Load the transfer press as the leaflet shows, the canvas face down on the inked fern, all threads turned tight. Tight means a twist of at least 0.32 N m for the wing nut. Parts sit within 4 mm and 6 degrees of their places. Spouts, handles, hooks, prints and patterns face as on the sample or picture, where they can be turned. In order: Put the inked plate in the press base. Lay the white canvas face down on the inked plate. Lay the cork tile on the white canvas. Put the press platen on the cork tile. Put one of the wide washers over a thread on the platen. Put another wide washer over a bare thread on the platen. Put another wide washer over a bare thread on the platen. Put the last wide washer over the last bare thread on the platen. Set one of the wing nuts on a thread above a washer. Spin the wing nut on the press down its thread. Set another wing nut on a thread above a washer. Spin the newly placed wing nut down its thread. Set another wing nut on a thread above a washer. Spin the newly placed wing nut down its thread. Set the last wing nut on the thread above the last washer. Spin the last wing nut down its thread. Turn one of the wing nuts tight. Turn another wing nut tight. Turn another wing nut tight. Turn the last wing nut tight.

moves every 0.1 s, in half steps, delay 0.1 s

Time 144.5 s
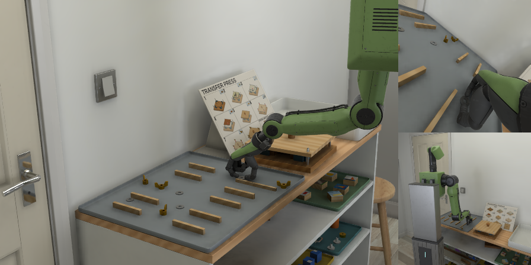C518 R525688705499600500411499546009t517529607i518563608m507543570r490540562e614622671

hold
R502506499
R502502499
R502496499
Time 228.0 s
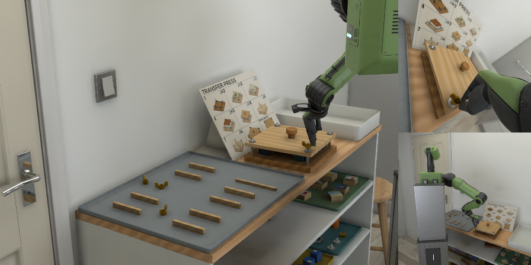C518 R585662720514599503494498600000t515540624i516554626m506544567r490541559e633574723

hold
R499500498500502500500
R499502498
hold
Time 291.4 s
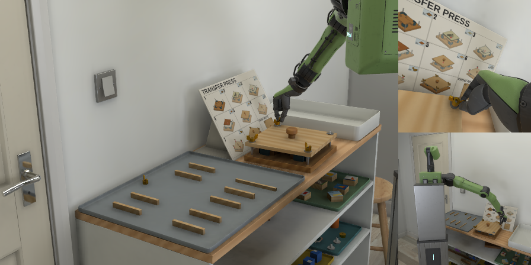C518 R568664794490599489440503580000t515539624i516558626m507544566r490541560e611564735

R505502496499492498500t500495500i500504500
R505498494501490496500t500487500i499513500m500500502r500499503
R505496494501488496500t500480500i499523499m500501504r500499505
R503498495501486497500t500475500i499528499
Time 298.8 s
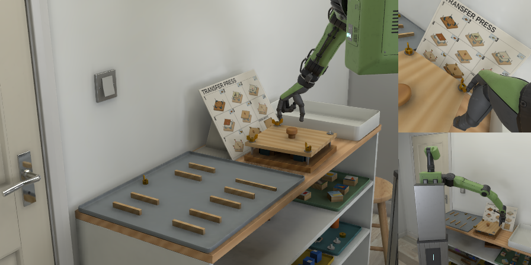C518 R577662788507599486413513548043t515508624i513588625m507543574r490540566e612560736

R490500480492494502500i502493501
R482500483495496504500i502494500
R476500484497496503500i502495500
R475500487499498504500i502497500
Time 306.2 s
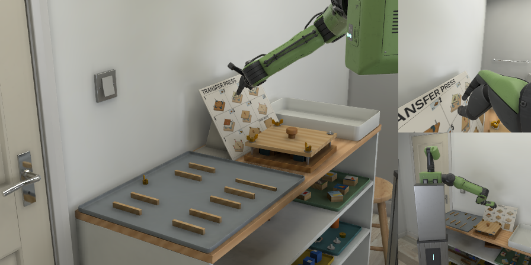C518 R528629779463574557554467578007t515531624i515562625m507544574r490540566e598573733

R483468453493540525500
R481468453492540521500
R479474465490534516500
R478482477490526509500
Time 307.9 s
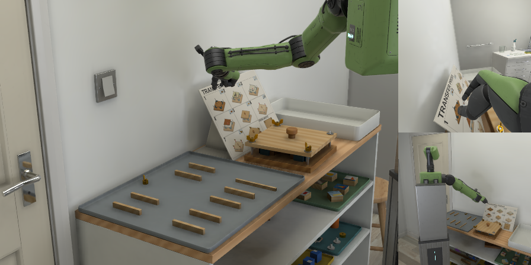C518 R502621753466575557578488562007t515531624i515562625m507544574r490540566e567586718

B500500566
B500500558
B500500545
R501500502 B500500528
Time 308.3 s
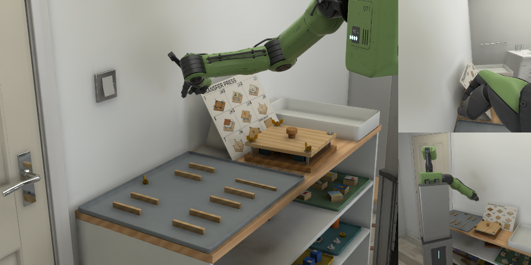C518 R478621729456575550565488575007t515531624i515562625m507544574r490540566e550586707

B500500511
R503500503
R503500503
hold
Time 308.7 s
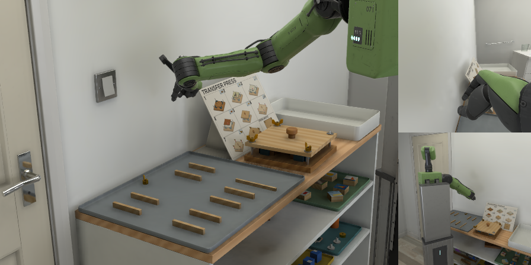C518 R475621725455575549562487577007t515531624i515562625m507544574r490540566e548586706

hold
hold
R500500500500500500500
R500508500e500508500
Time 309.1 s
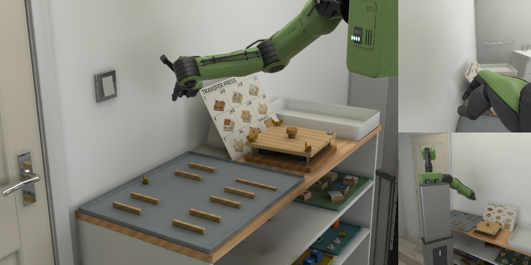C518 R474621725455575549562487577007t515531624i515562625m507544574r490540566e548586706

R500522500e500522500
R500536500e500536500
R499548498e502544499
R499556498e504550499
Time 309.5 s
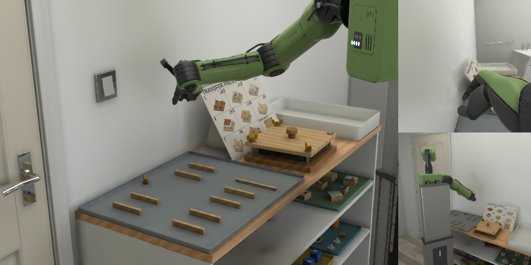C518 R475627725455575549562487577007t515531624i515562625m507544574r490540566e549593706

R499554498e502550499
R500548500e500546500
R499544498e500544500
R499544498e500544500
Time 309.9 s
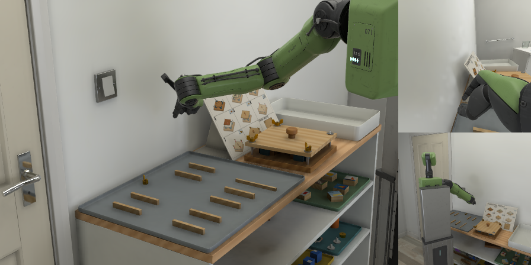C518 R475638725455575548562488577007t515531624i515562625m507544574r490540566e549603706

R499546498e500546500
R500546500e500546500
R500546500e500546500
R499540498e498544501
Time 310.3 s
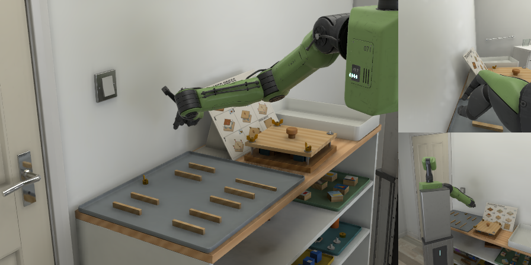C518 R475648725455575548562488577007t515531624i515562625m507544574r490540566e549613706

R499530498e496538501
R499514498e498520501
hold
hold
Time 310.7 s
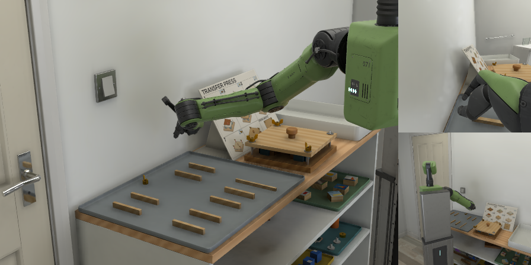C518 R474653725455575549562487577007t515531624i515562625m507544574r490540566e548618706

hold
R500502500
hold
R489496491498498501500
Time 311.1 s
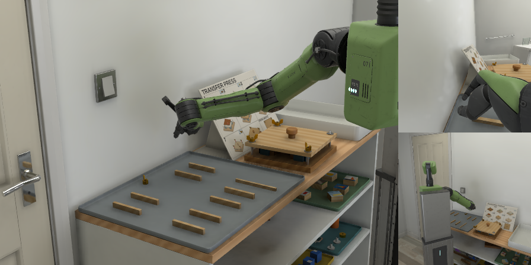C518 R475653725455575549562487577007t515531624i515562625m507544574r490540566e548618706

R477488480494496502500
R463494468487500504500
R453510458476506505500
R446528446470512503500
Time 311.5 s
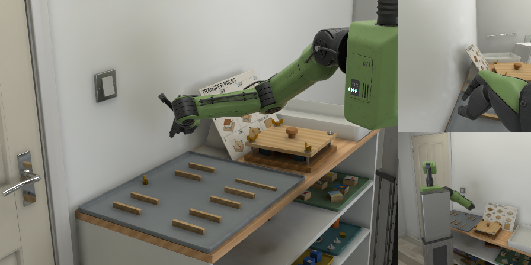C518 R469652720453577543562495578007t515531624i515562625m507544574r490540566e543620700

R441540437465516502500
R442552426464516499500
R448558420465514496500
R455554428470512497500
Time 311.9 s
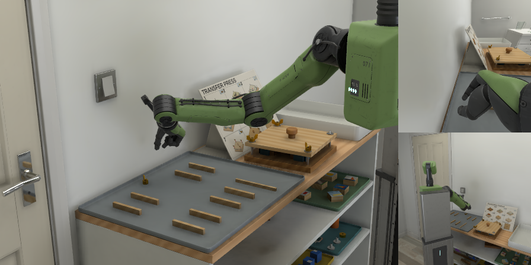C518 R456663703458587524572516568007t515531624i515562625m507544574r490540566e530625682

R461546447476510497500
R467536468482510497500
R476528484487508498500
R484520496491506499500
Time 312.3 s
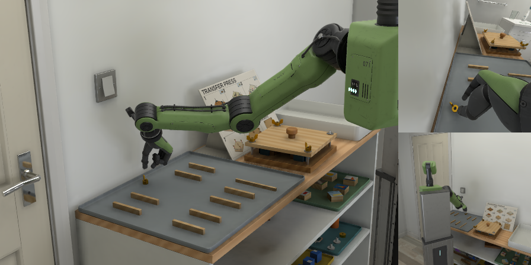C518 R450671695461591516576523560007t515531624i515562625m507544574r490540566e521621671

R492516500496506499500
R496510501497504499500
hold
hold
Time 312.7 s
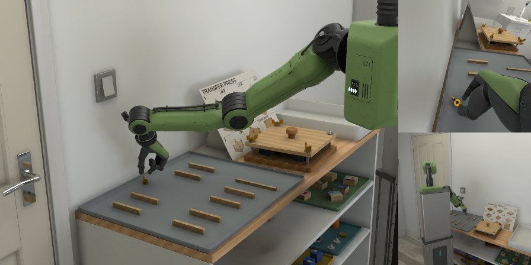C518 R448674695462592514579524557007t515531624i515562625m507544574r490540566e519619669

hold
hold
R501498502
hold
hold
R500500500
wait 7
R499516498501502502500
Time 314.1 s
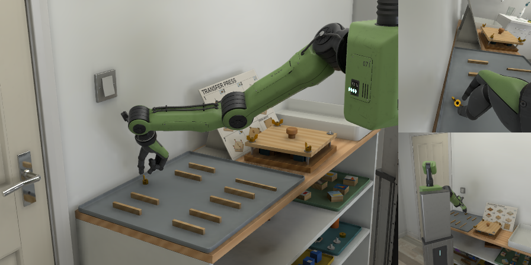C518 R448674695462592514579524557007t515531624i515562625m507544574r490540566e519619669

R501530497499502503500
R501530497
R500522500
R500518500
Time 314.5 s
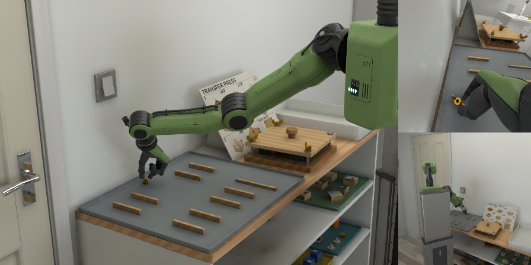C518 R448679695461591513579525556007t515531624i515562625m507544574r490540566e519619668

R500516500499500503500
R500510500
R499504498500498500500
hold
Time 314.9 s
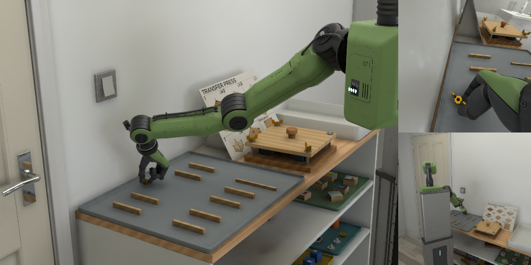C518 R448682695461591513579526556007t515531624i515562625m507544574r490540566e519620668

R502500499
Rt500504500i500496500
Rt500505500
Rt500505500i501495500
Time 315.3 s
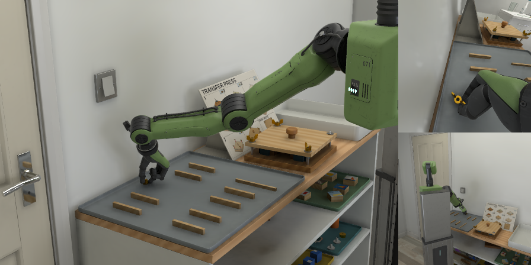C518 R448682695461591513578526557003t515534624i516559625m507544574r490540566e519620668

Rt500504500i501495500
Rt500504500i501495500
Rt500504500i500495500
Rt500501499i500498499
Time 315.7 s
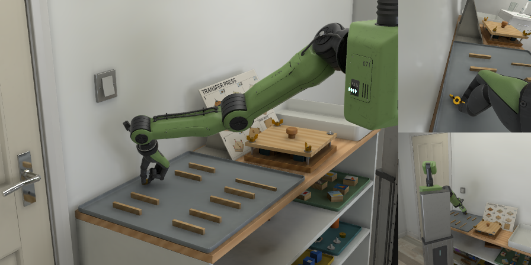C518 R448682695461591513578526557000t515537625i516555626m507544574r490540566e519620668

Rt501505498i501494498m500500498r500500498
Rm500500497r500500497
Rt501506498m500500497r500500497
Rm500500497r500500497
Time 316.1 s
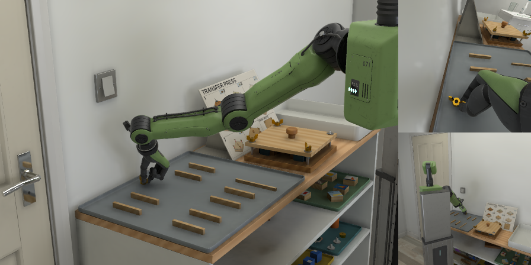C518 R448682695461591513578526557000t515538624i517554626m507544571r490540563e519620668

R500494500500502500500m500500497r500500497
R500488500t501505499i501494498m500500497
R497482499m500500497r500501498
R499476498501502497500
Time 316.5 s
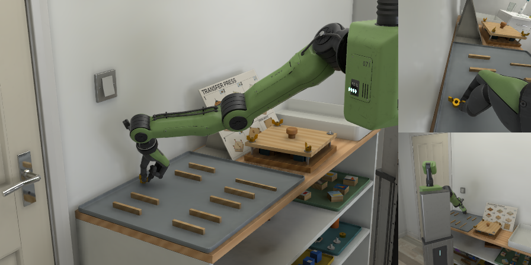C518 R448680695461591513579526556000t515539624i517554626m507544567r490541560e519619668

R500468500
R500460500
R500458500502502499500
R502462499
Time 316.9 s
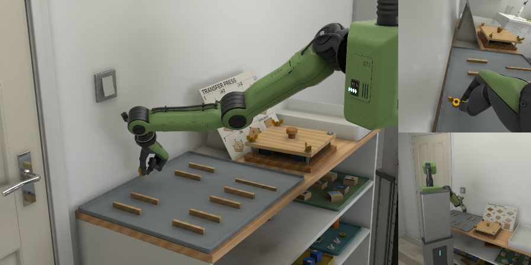C518 R448672695463592515580524555000t515539624i517554626m507544566r490541560e518618669

R502476499
R502492499499500498500
hold
R500500500500500500500
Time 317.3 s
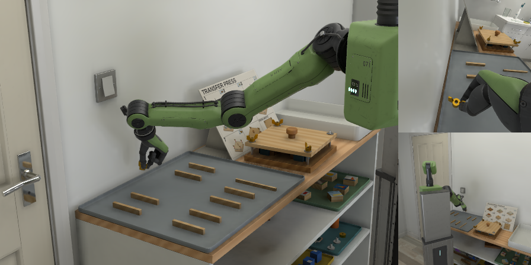C518 R448669695463592515580523555000t515539624i517554626m507544566r490541560e518618670

R499498498
R503494491500496500500
R505490482501488497500
R504482480501480497500
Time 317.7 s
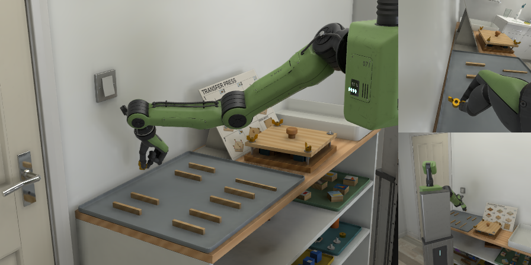C518 R449668693463592514578523558000t515539624i517554626m507544566r490541560e519619670

R505474482504474499500
R505468482504468501500
R508470479506462500500
R513472473507456502500
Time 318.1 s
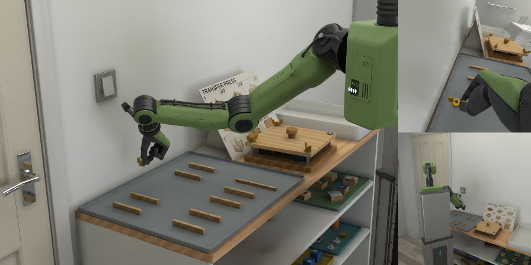C518 R450662689461592508563520575000t515539624i517554626m507544566r490541560e525624674

R517474467509454501500
R520476464508454500500
R524478461508454500500
R531480459508452500500
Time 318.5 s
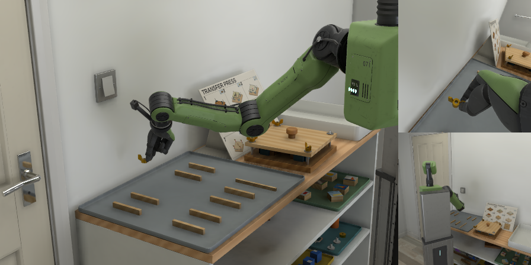C518 R454657681459591500534515593000t515539624i517554626m507544566r490541560e533629679

R535480458510452499500
R536480460508458500500
R533484465508464500500
R527488473506472498500
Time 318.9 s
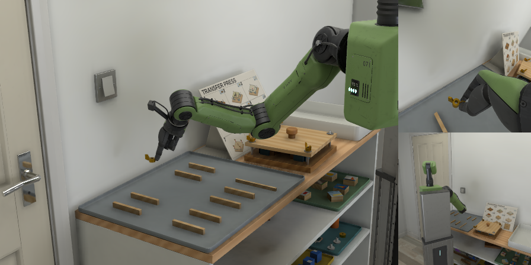C518 R461653673460592493503509600000t515539624i517554626m507544566r490541560e541632684

R521490481504480499500
R511494488502490499500
hold
hold
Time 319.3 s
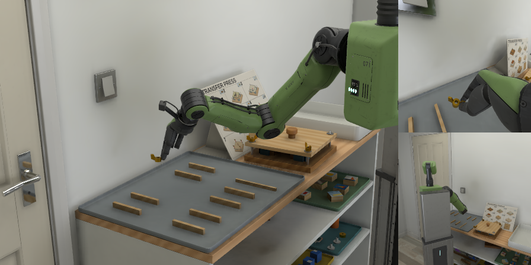C518 R464652670462592492494506600000t515539624i517554626m507544566r490541560e543632686

hold
hold
hold
B500500498
B500500493
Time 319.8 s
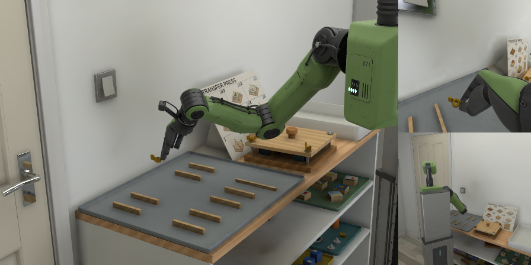C518 R464652670462592492494506600000t515539624i517554626m507544566r490541560e543633686

B500500484
B500500475
R503500501 B500500466
B500500458
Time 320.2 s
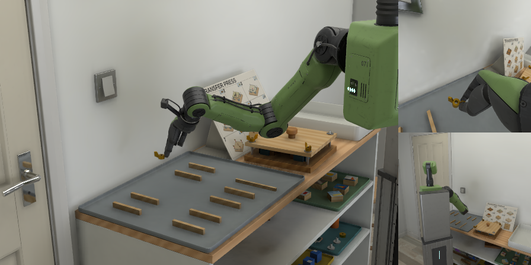C518 R468652680461592494501506600000t515539624i517554626m507544566r490541560e548633690

R501500502 B500500451
B500500445
B500500439
R502500499500500500500 B500500432
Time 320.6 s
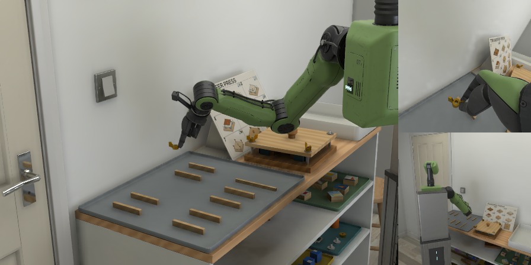C518 R481652703461592501517506598000t515539624i517554626m507544566r490541560e561632701

B500500427
R503500501 B500500423
B500500421
Rt502504499r500500499 B500500418
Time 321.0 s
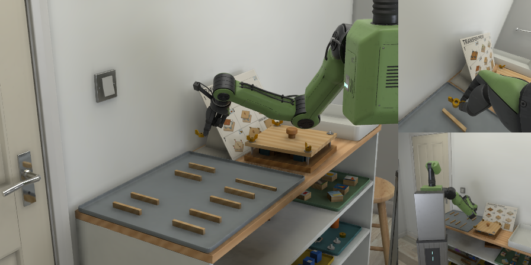C518 R504652732462592510538506592000t515539624i517554626m507544566r490541560e582632711

B500500416
B500500415
B500500415
B500500416
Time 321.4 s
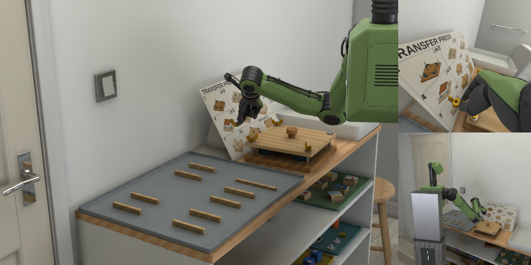C518 R536652756466592519560506580000t516539624i517554626m507544566r490541559e606632717

B500500418
B500500421
B500500425
B500500429
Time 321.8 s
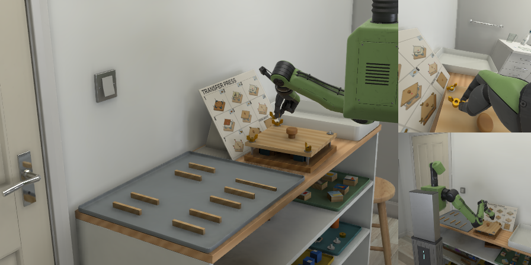C518 R572652772471592526577506564000t516539624i517554626m507544566r490541559e631632717

B500500435
B500500440
R499498498 B500500447
B500500454
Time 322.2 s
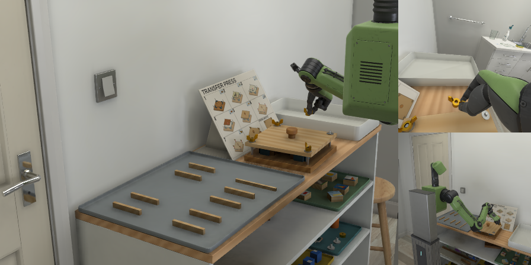C518 R601652777476592531587506549000t516539624i517554626m507544566r490541559e649632713

B500500462
R498500501 B500500470
B500500479
B500500487
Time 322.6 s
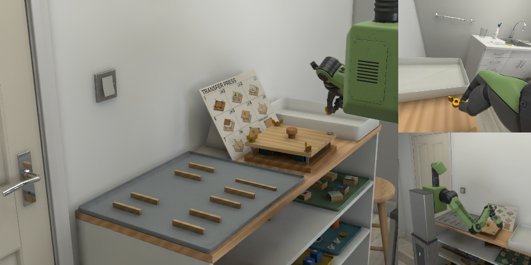C518 R616652778479592533591506541000t516539624i517554626m507544566r490541559e658633710

R498498501
hold
hold
hold
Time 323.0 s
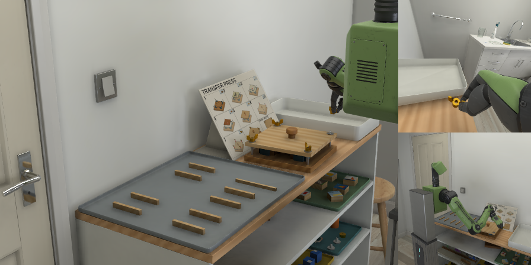C518 R617652778479592533592506540000t516539624i517554626m507544566r490541559e658633710

hold
R496498489501492497500
R494496475503484497500
R491500457503476495500
R489506445502468493500
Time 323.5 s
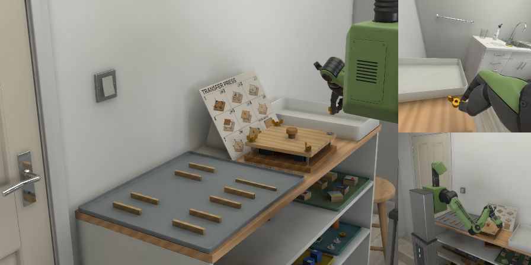C518 R616652775478592533588504547000t516539624i517554626m507544566r490541559e662633707

R489514436500464492500
R488518435498464494500
R490522447497472497500
R493522464497480499500
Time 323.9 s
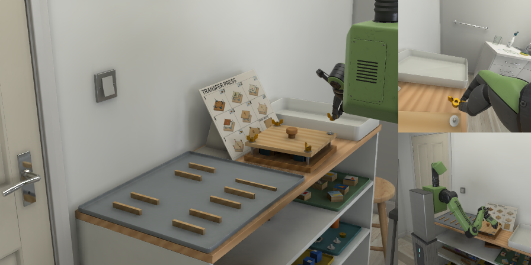C518 R614655760475593526573500569000t516539624i517554626m507544566r490541559e670635699

R495516483497490499500
hold
hold
hold
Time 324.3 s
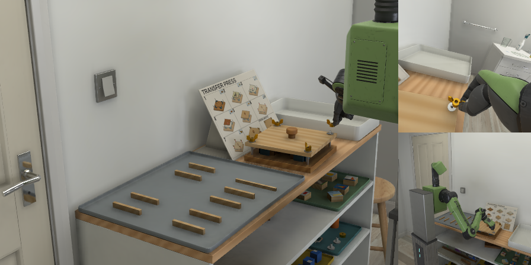C518 R613657758474594524569501572000t516539624i517554626m507544566r490541559e672635697

hold
hold
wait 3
R499504504501498502500
R497510509
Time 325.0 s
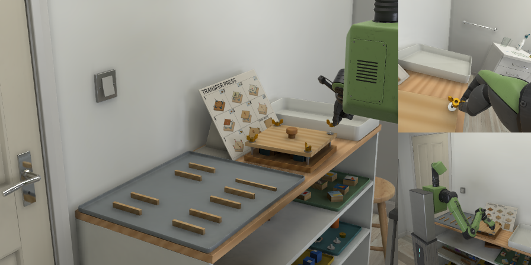C518 R613658759474594524569501572000t516539624i517554626m507544566r490541559e672635697

R497512509501498502500
R497512509501496502500
R500514506503496501500
R501514502501496502500
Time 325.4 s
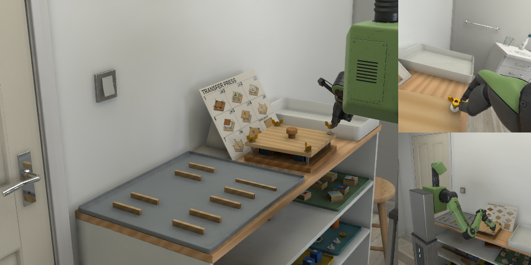C518 R613661761472593524567501574000t516539624i517554626m507544566r490541559e672635696

R500508500500498500500
hold
R498500501
hold
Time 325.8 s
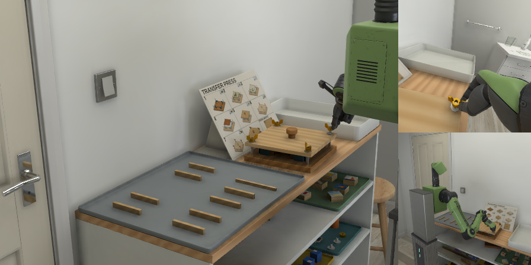C518 R613662761472593524567501574000t516539624i517554626m507544566r490541559e673635696

Rt500504499
R500502500500498500500
R500504500
hold
R500502500
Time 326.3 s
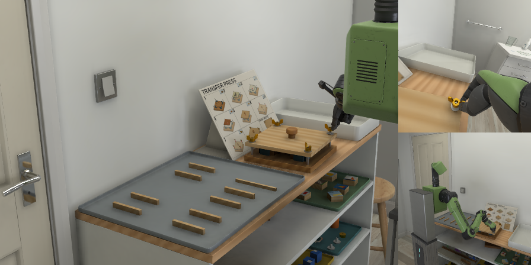C518 R613662761472593523566501575000t515538624i517554626m507544566r490541559e673636696

R500502500500498500500
R499500498
R499500498
R502500499
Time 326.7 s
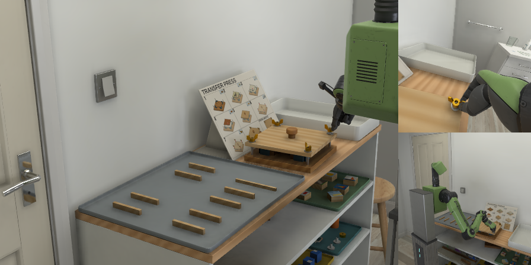C518 R613662761472593523566501575000t515538624i517554626m507544566r490541559e673635695

hold
R501500502
hold
R498502501
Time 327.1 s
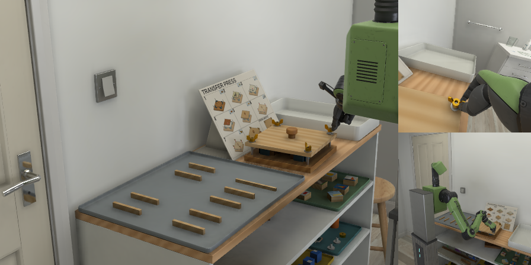C518 R613663761472593523566501575000t515538624i517554626m507544566r490541559e673635695

R497504499
R499506498500498500500
R500506500
hold
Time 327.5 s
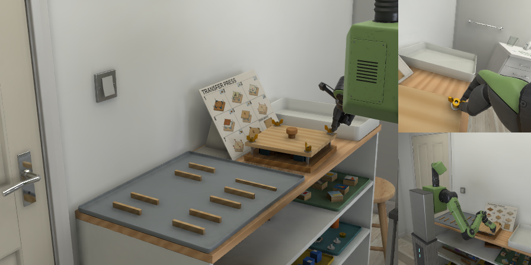C518 R613664761471593523565501576000t515539624i517554626m507544566r490541559e673635695

hold
R500502500t500502500i500497499
Rt500499500i500499500
R499502498499498498500t500498500i500501500
R499502498499496496500t500497500i500503500
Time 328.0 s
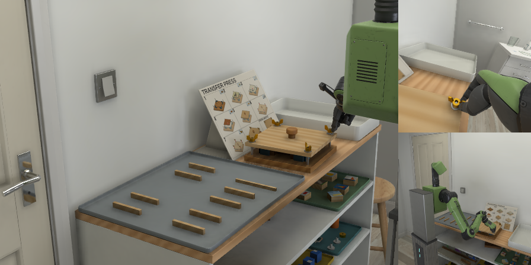C518 R613664761472593523565501576000t515538624i516555626m507544566r490541559e673635695

R497502497496494495500t500496500i500504500
R495500497496494493500t500492500i499509499m500500502r500500502
R495498497496494493500t500485500i498518499m500499503r500499504
R495498497495492491500t500478500i499524499m500498504r500499505
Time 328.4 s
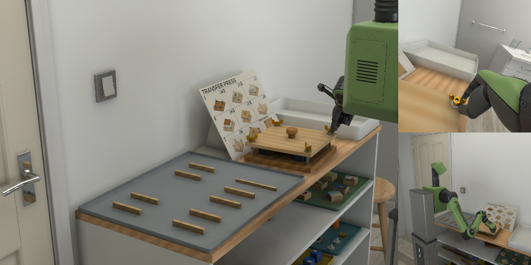C518 R612664760475595519561500579010t515529624i516565625m507543568r490541561e672636695

R494498495495492491500t500479500i499521500m500499504r500499505
R494498495495490491500m499501504
R492498494495490489500i500504500
R492496494493490490500m500501502
